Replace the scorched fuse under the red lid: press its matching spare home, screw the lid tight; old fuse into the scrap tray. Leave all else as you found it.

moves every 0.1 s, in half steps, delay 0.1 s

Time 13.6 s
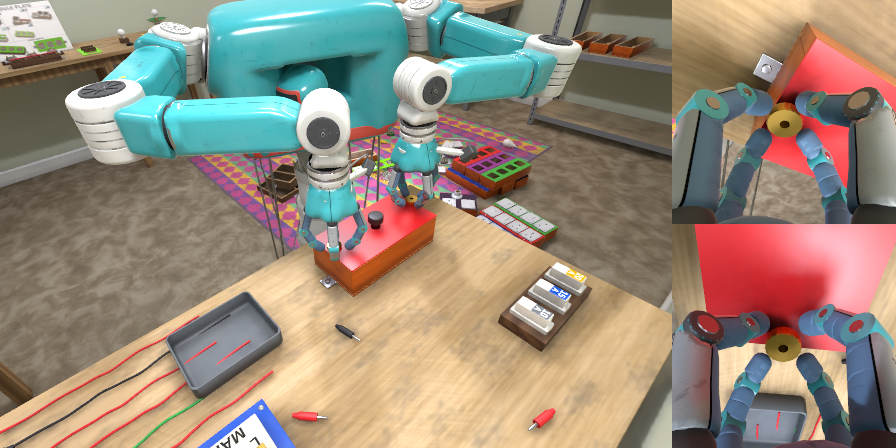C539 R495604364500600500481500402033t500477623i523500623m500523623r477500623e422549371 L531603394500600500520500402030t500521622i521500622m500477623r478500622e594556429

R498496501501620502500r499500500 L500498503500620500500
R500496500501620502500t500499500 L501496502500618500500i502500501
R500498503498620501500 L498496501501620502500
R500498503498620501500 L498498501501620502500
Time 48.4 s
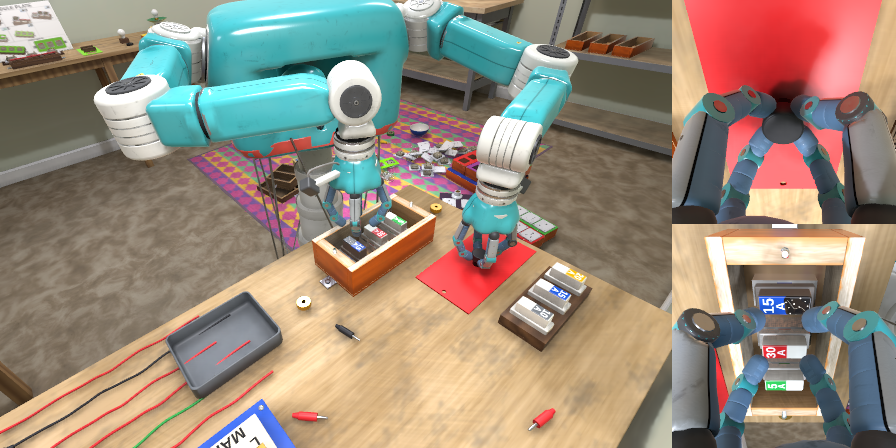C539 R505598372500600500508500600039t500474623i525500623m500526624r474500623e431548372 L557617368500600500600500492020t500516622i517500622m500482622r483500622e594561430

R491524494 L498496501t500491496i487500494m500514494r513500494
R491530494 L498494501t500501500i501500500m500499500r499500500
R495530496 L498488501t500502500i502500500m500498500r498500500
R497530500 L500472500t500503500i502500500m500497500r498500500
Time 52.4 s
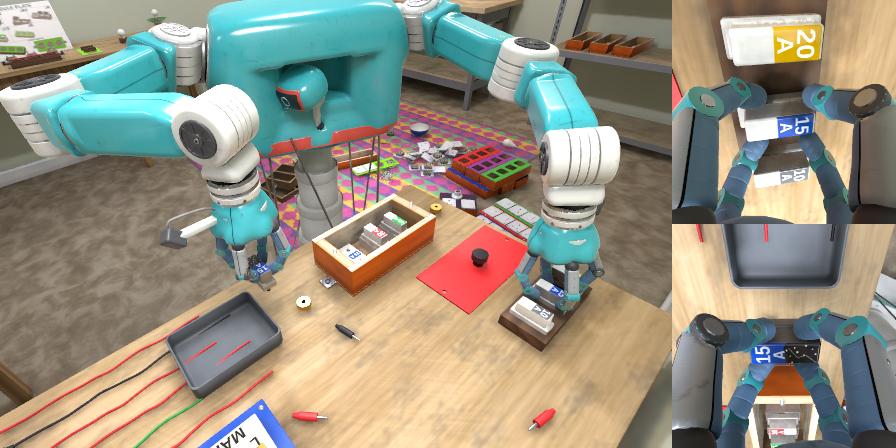C539 R463595338500600500509500600022t500483621i518500622m500518622r482500622e397546373 L576612342511598487599487491038t500526623i525500623m500474623r475500623e580555420

R443536457
R471540477
R491532494
R500518503
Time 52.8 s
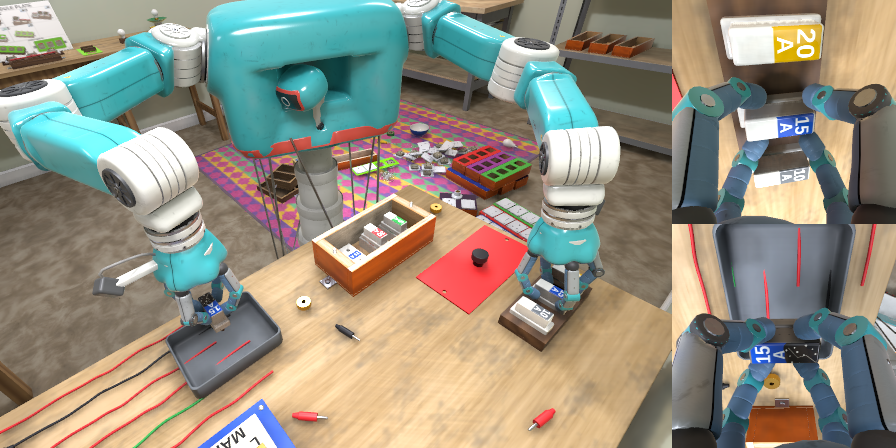C539 R453602330500600501509499600022t500483621i518500622m500518622r482500622e394549374 L576612342511598487599487491038t500526623i525500623m500474623r475500623e580555421

hold
R501496502
hold
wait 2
R500514503 Lt500492500i492500500m500508500r507500500
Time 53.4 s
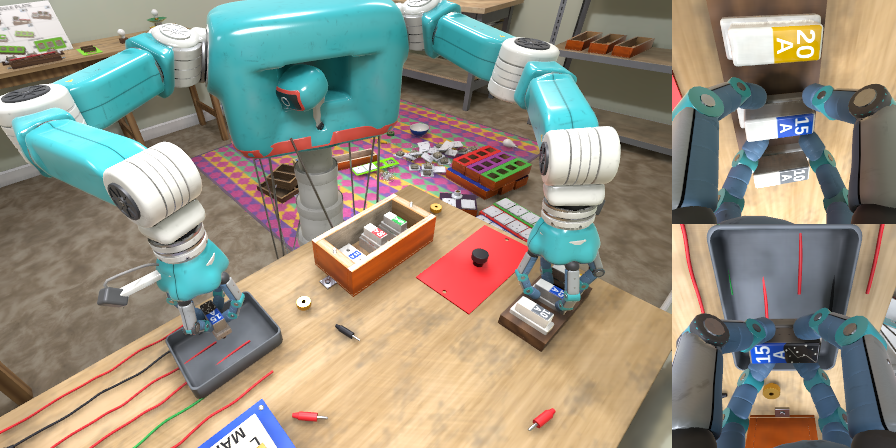C539 R453604330500600500509500600022t500483621i518500622m500518622r482500622e394550374 L576612342511598487599487491038t500526623i525500623m500474623r475500623e580555420

R500532503 Lt500489500i489500500m500512500r511500500
R498538501 Lt500495500i496500500m500505500r504500500
R500534500 Lt500491496i485500493m500515493r515500493
R498524501 Lt500479486i469500478m500532478r531500478
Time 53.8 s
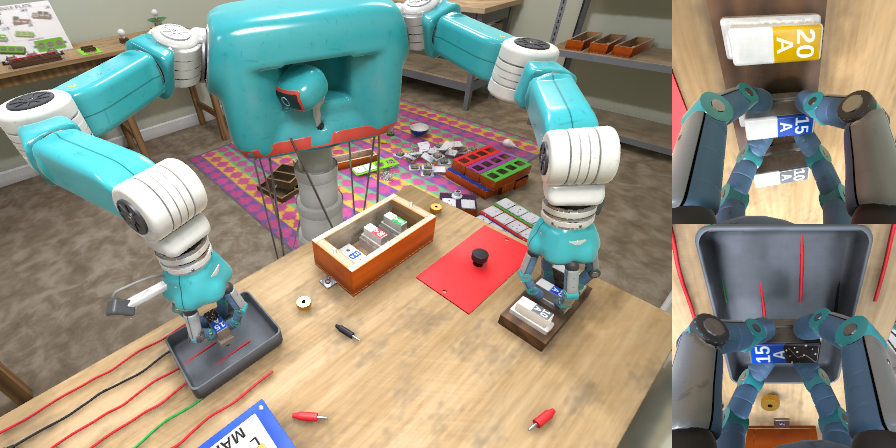C539 R453611330500600500509500600022t500483621i518500622m500518622r482500622e395553374 L576612342511598487599487491027t500520624i520500624m500479624r480500624e580555420

R498518501 Lt500469476i458500462m500542462r542500462
Li460500463r540500464
R500500503 L498494501t500472479
Ri468500477 L498482501
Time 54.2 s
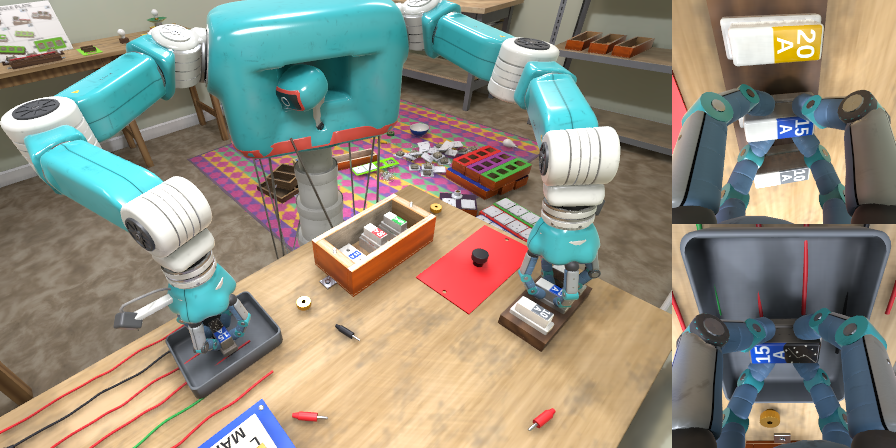C539 R453614330500600500509500600022t500483621i518500622m500518622r482500622e395555374 L576612342511598487599487491022t500517621i518500622m500482622r482500622e580555420

L498466501i460500464
Rt500522486i465500473m500465473r534500474 L501446502
Rr533500475 L496434505
Rt500521487i467500475m500467475r532500476 L466426515
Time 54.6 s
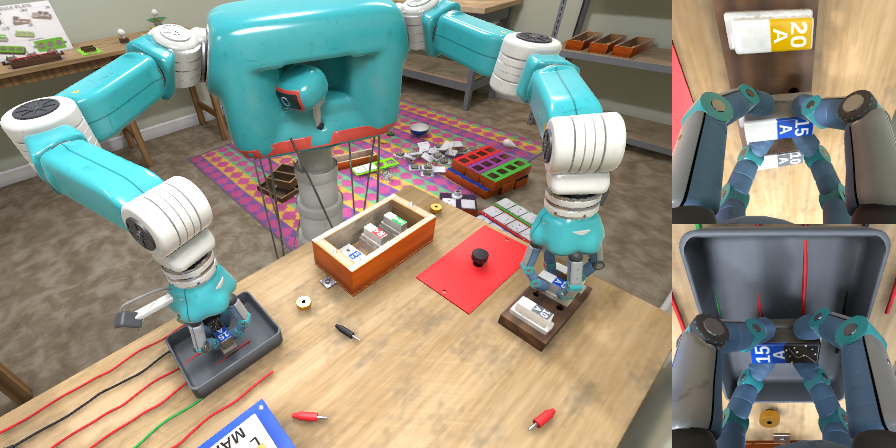C539 R453614330500600500509500600022t500483621i518500622m500518622r482500622e395555374 L576604341511598487599487491022t500517621i518500622m500482622r482500622e581550421

Rt500520488i467500476m500468476r532500478 L430434527
Ri466500475m500467475r532500477 L400456539
Ri467500476m500468476 L381484548
Rt500519489i468500477m500468477r531500479 L374496548501498502500
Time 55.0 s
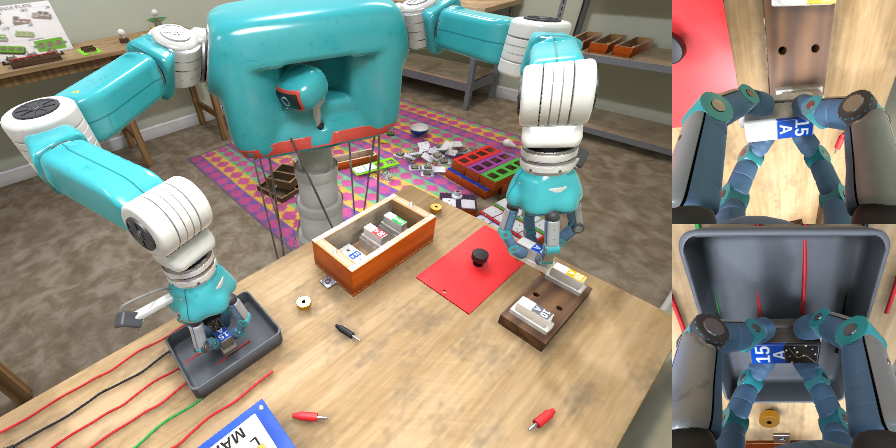C539 R453614330500600500509500600022t500483621i518500622m500518622r482500622e395555374 L559593348512598486599487491022t500517621i518500622m500482622r482500622e582546421

Rt500522486i465500472m500465472r534500474 L373498550
Ri466500473m500466473r533500475 L373496550
Ri465500472m500465472r534500474 L371496551
Rt500521487i466500474m500466474r533500476 L373498550
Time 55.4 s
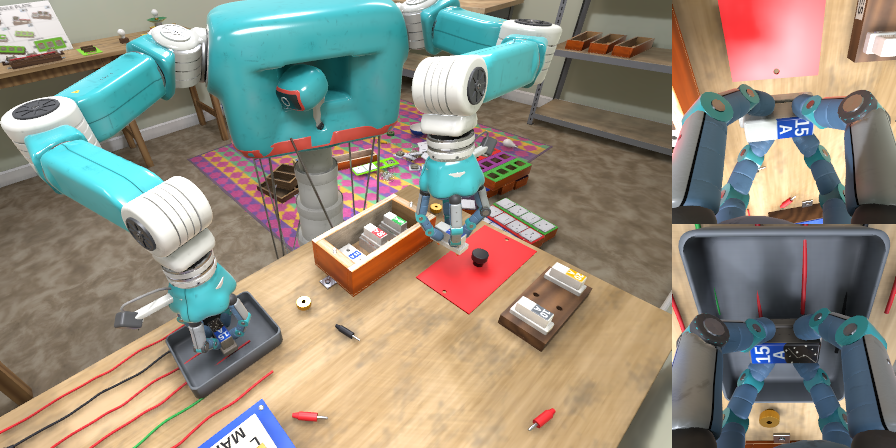C539 R453614330500600500509500600022t500483621i518500622m500518622r482500622e395555374 L532593358511598487599488492022t500517621i518500622m500482622r482500622e574547417

Rt500519489i468500477m500468477r531500479 L377498549
Rt500522486i465500472m500465472r534500474 L394500541
Rt500525483i462500467m500462467r537500469 L415506533500498500500
Rt500520488i467500475m500467475r532500477 L448522521
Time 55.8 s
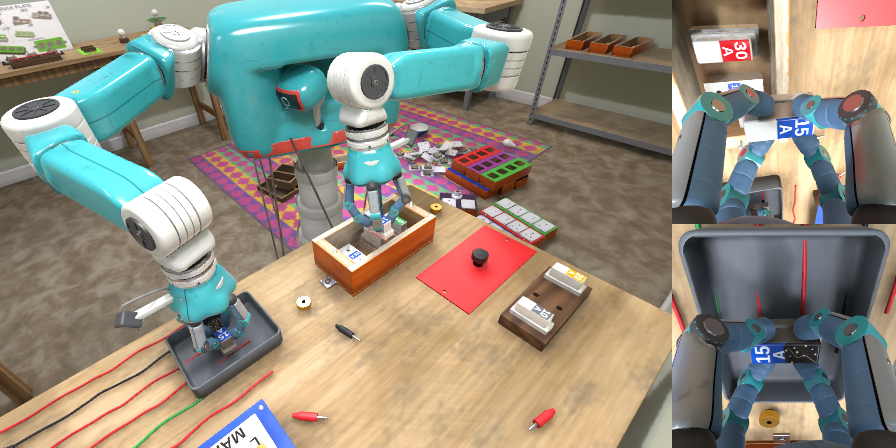C539 R453614330500600500509500600022t500483621i518500622m500518622r482500622e395555374 L507594368511598487599488492022t500517621i518500622m500482622r482500622e561548414

Rt500519489i468500477m500468477r531500479 L477538509
L495542504
L500534503
Rt500522486i465500472m500465472r534500474 L500518503
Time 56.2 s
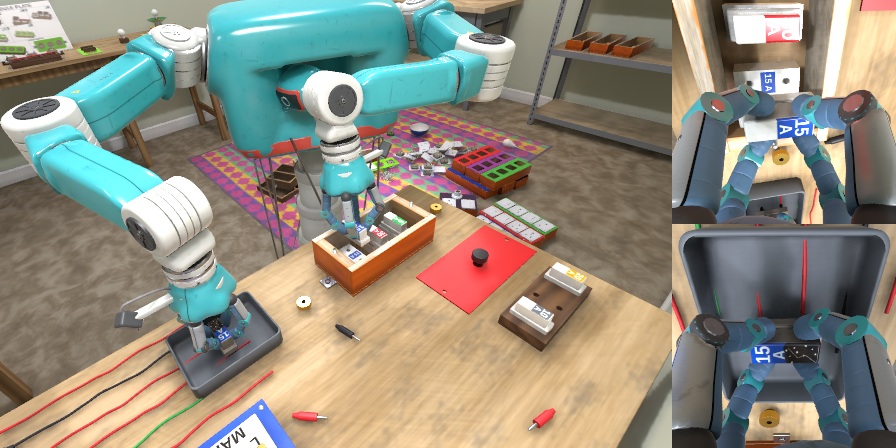C539 R453614330500600500509500600022t500483621i518500622m500518622r482500622e395555374 L503602370511599487599488493022t500517621i518500622m500482622r482500622e559552414

Rt500525483i462500467m500462467r537500469 L500504500
Rt500527480i459500462m500460462r540500464
Rt500523486i464500471m500464471r535500473
Rt500521487i465500472m501465473r534500474 L500498503
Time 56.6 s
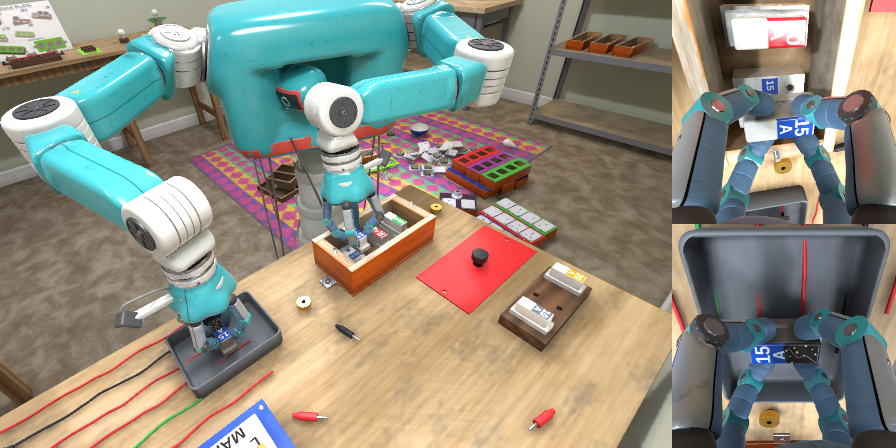C539 R453614330500600500509500600022t500483621i518500622m500518622r482500622e395555374 L503604370511599487599488493022t500517621i518500622m500482622r482500622e559553414

Ri465500473m501466473r533500475 L500506503500500503500
Rt500520488i466500474m501467474r532500476 L500516503498500504500t500473480m500540462
Rt500519489i467500476m501467476r532500478 L498518501
Ri468500477m501468477r531500479 L498516501
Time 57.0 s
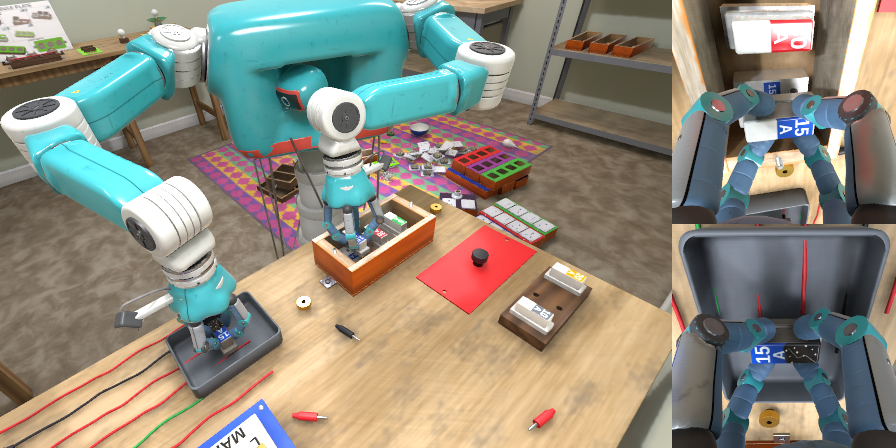C539 R453614330500600500509500600022t500483621i518500622m500518622r482500622e395555374 L503607370509599486599489493022t500517621i518500622m500482622r482500622e560555414

Rt500522487i465500472m501465472r534500474 L498514501
Rt500525484i462500467m501462468r537500469 L501514502
Rt500520488i467500475m501467475r532500477 L500518500
Rt500518490i468500477m501468477r531500479 L500520500
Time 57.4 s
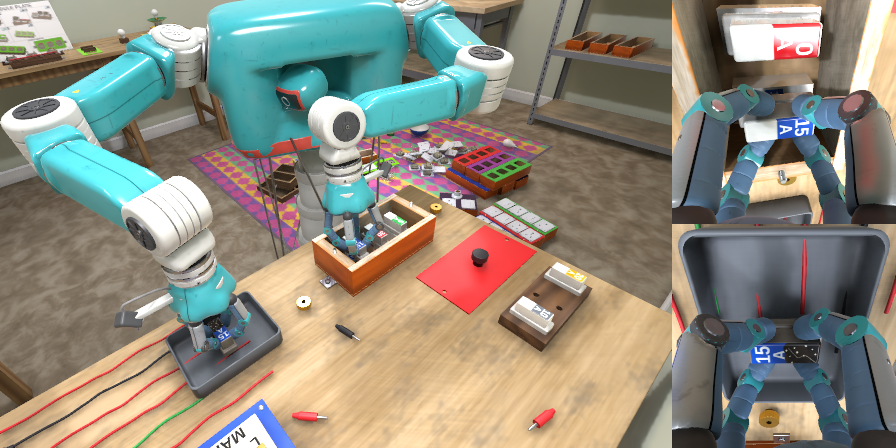C539 R453614330500600500509500600022t500483621i518500622m500518622r482500622e395555374 L502609370509599486599489492022t500517621i518500622m500482622r482500622e559556415

Rm501468477 L500522500
Rm501468477 L500522500
Lt500472479m500540464
L498520501
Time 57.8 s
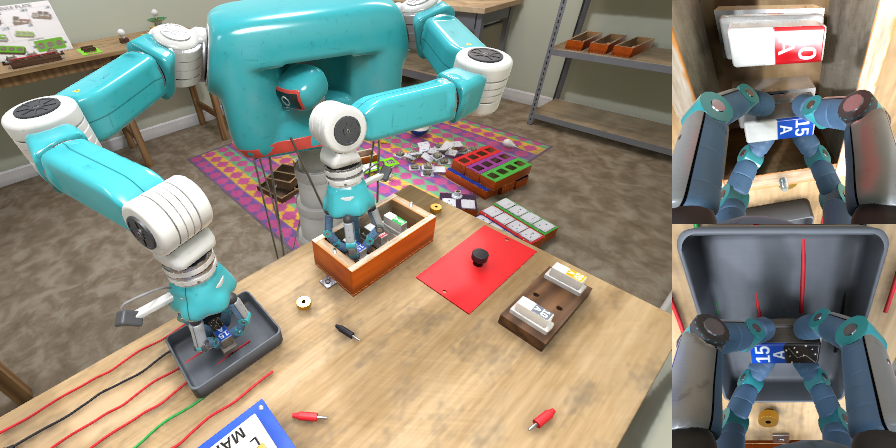C539 R453614330500600500509500600022t500482621i518500622m500518622r482500622e395555374 L503611370509599486599490492022t500517621i518500622m500482622r482500622e560557415

L498516501
L498510501
L498504501
L498498501
L498496501500498500500
Rt500522487i465500472m501465473r534500474
Rt500521487i465500473m501466473r533500475
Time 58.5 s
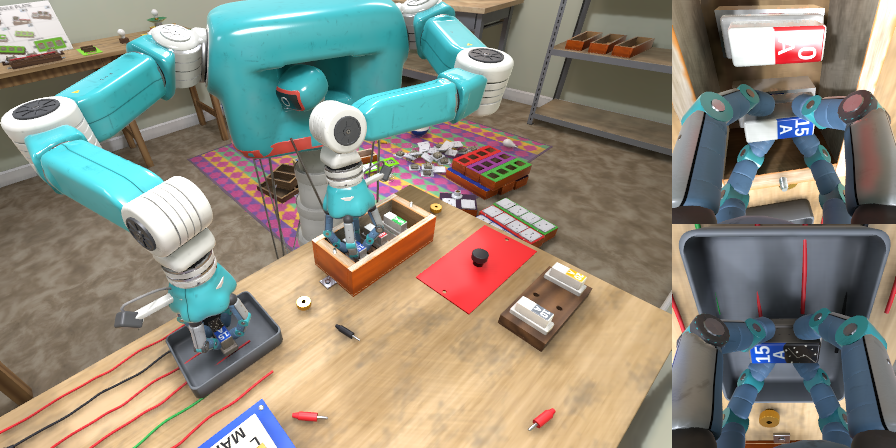C539 R453614330500600500509500600022t500483621i518500622m500518622r482500622e395555374 L503611370509599486599490492022t500517621i518500622m500482622r482500622e560557415

Rt500519489i468500476m501468477r531500478
Rm501468477
Rm501468477
Rt500514492i474500483m501475484r524500485 Lt500478485i467500475m500533475r533500475
Rt500505498i490500496m500491496r509500496 L498500501t500492496i487500494m500513494r513500494
R498496501t500499500i501500500m500501500r499500500 L498504501t500501500i501500500m500499500r499500500
R500494500t500498500i502500500m500502500r498500500 L500504503t500502500i502500500m500498500r498500500
R500490500500498500500t500497500i503500500m500503500r497500500 Lt500502500i503500500m500497500r497500500
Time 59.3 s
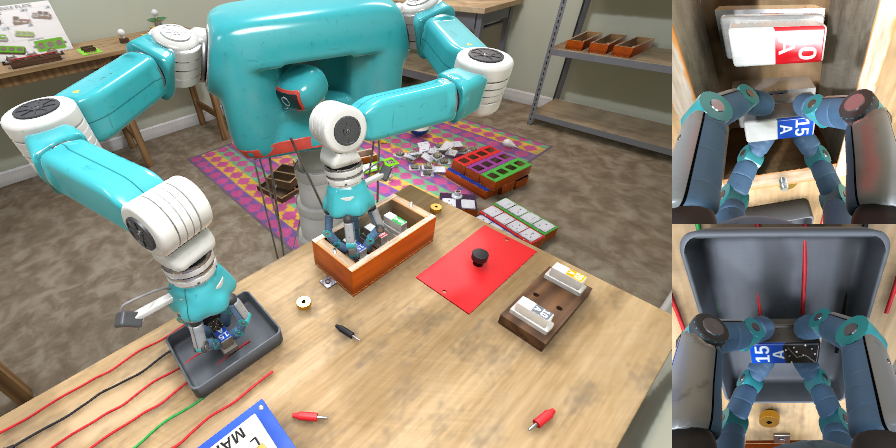C539 R453614330500600500509500600025t500481622i520500622m500520623r480500622e395555374 L502611370509599486599490493025t500519622i519500622m500481622r480500622e560557415

R501476502500494500500t500496500i504500500m500504500r497500500 L501500502
R500460503500486500500t500493500i507500500m500507500r494500500 L501494502t500501500
R500456503500460500500t500494500m500507500r494500500 L500476503i502500501m500497501r499500500
R500460503500432500500t500496501i504500501m500504501r496500501 L501456502
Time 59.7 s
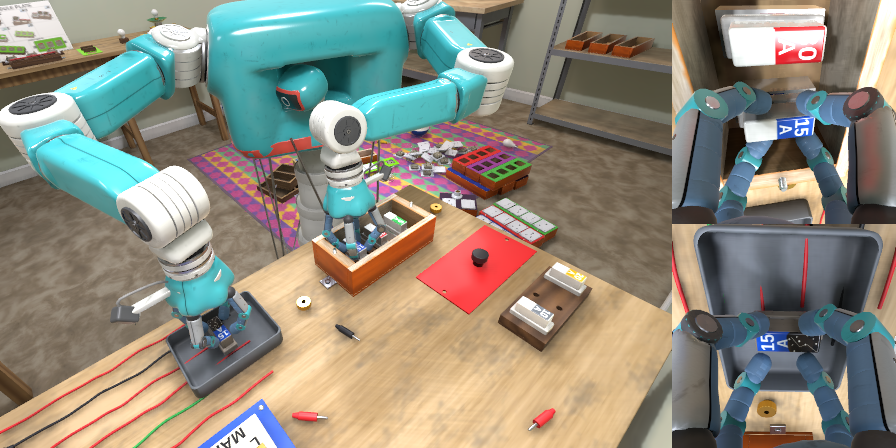C539 R453609330500600500500500600036t500475622i525500622m500525623r476500622e394551374 L503610370509599486599490493029t500521622i521500622m500478622r478500622e560556415

R506464505499412498500m500502500 L519438499504500502500m500499500
R514472509499402498500 L543432498505500504500t500501500i501500500m500499500r499500500
R524482515500396500500 L583454498506500505500t500503501i502500500m500499500r498500500
R530490520500394500500 L616482499508500504500m500498500
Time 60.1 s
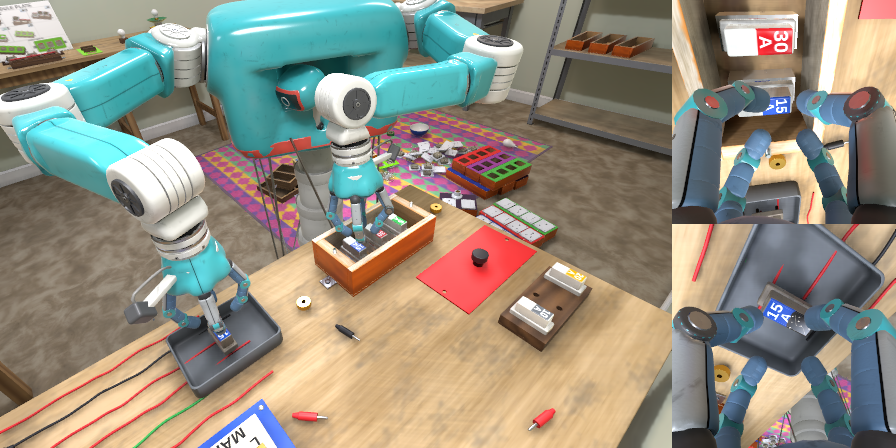C539 R455602331500600500439500579042t500472623i528500623m500528623r473500623e396549374 L509598369507599488599492492031t500521622i522500622m500477623r477500622e568550416

R534496522499394498500 L633498498508500504500t500503501i502500501r498500501e596512536
R535496524499396498500 L632498497506500505500
R536496525500396500500 L634498496508500504500
R535498524500396500500 L629502496508502504500
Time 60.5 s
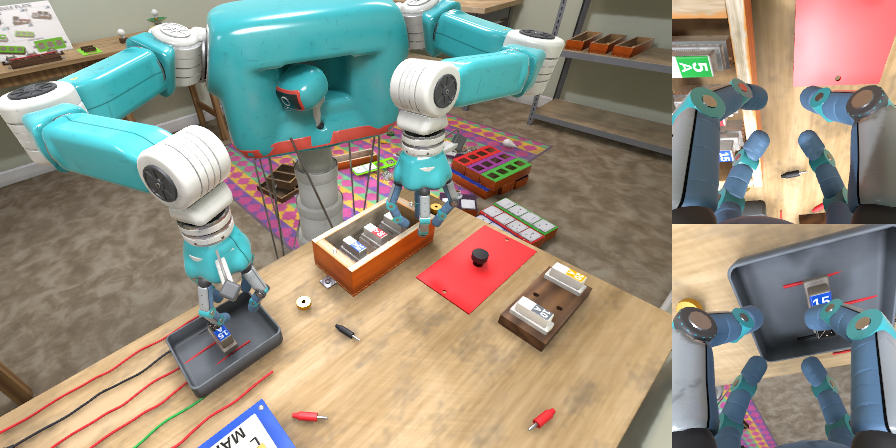C539 R462602336500600500401500513042t500472623i528500623m500528623r473500623e400549373 L537597368504600494600496492036t500524623i524500623m500475623r475500623e588552424

R535498524499394498500 L603520498508502504500
R533498525499394498500 L572538499506500505500
R533498525500396500500 L534540499
R535498524500396500500 L513534500503500500500
